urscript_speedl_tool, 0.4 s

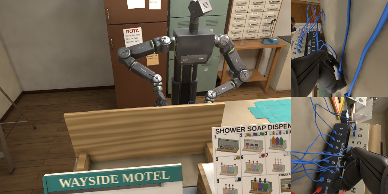R 53 835 1138, -44 68 -59, 81 1 -59, 16, tips 14 19 90, 14 60 91, 5 37 62, -9 34 55, -18 33 50. L 404 1016 1214, 28 69 -67, 92 0 38, 4, tips 14 -26 90, 16 -49 92, 6 -36 56, -8 -33 51, -17 -33 45. Base. Camera 1019, -2 54 84, 100 4 0

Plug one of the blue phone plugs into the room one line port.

speedl(in_tool([0.000, 0.000, 0.000, 0.00, 0.00, 0.00]), a=5) # right
rq_move(203) # right
set_thumb([0.000, 0.000, 0.000]) # right
set_index([0.000, 0.000, 0.000]) # right
set_middle([0.000, 0.000, 0.000]) # right
set_ring([0.000, 0.000, 0.000]) # right
set_little([0.000, 0.000, 0.000]) # right
speedl(in_tool([-0.059, -0.007, -0.035, 0.04, 0.00, 0.05]), a=5) # left
rq_move(255) # left
set_thumb([0.001, 0.005, 0.003]) # left
set_index([-0.001, -0.004, 0.003]) # left
set_middle([0.000, -0.003, -0.008]) # left
set_ring([-0.002, -0.002, -0.005]) # left
set_little([0.000, -0.003, -0.004]) # left
set_base([0.000, 0.000, 0.000])
